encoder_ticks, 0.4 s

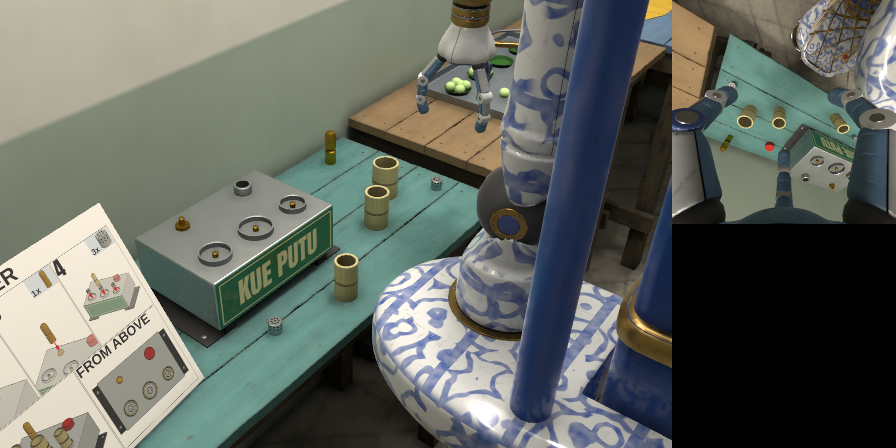R joints -12 -4 -55 118 -4 65 -131, 289 -234 1004, -1 0 -100, 0 100 0, 110, tips 0 -65 147, 54 31 147, -54 31 147. Torso joints 466. Base. Camera -276 788 1573, 52 -63 -57, -77 -63 0
1911,2000,1422,3394,2000,2784,557,110,0,-65,147,54,31,147,-54,31,147,466,0,0,2048

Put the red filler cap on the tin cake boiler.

1907,2188,1464,3362,2178,2699,518,83,0,-54,147,39,22,147,-39,22,147,466,0,0,2048
